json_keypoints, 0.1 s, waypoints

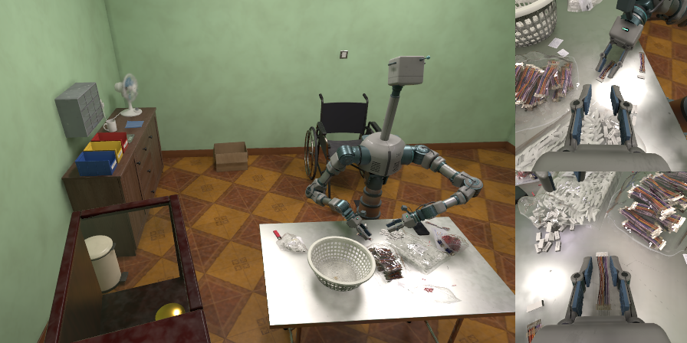R 405 -151 -21, 53 63 -57, 77 -64 0, 30. L 435 -46 62, -12 -81 -57, -99 14 1, 32. Base. Camera 1941 -831 1343, -86 2 -52, 3 100 0
{"right": {"points": [341.6, -226.8, 46.9, 385.7, -135.1, -21.4, 423.8, -167.0, -21.6]}, "left": {"points": [450.1, 51.1, 131.4, 409.6, -42.4, 62.8, 461.3, -49.7, 62.1]}, "base": [0.0, 0.0, 0.000]}

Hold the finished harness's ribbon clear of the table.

{"right": {"points": [341.8, -226.5, 47.1, 385.8, -134.9, -21.5, 423.9, -166.9, -21.7]}, "left": {"points": [449.8, 51.6, 131.4, 409.3, -41.9, 62.9, 461.1, -49.2, 62.2]}}
